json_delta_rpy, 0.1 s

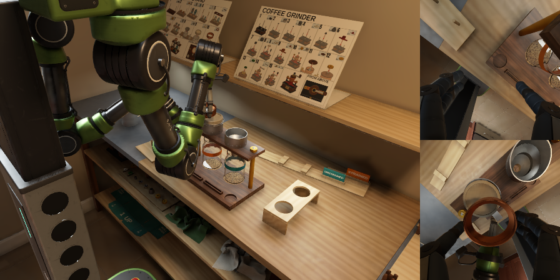R 468 -6 1107, 0 2 -100, -55 -83 -2, 82, tips 0 -50 145, 12 49 146, -12 48 146. L 379 74 958, -1 1 -100, 59 -81 -1, 91, tips 0 55 146, 12 -54 147, -12 -54 147. Base. Camera -250 -803 1623, 58 62 -52, 73 -68 0

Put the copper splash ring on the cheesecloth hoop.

{"right": {"position": {"x": 2.5, "y": 1.4, "z": -0.2}, "rotation": {"roll": 0.1, "pitch": 0.5, "yaw": 0.2}, "grip": 0.53}}
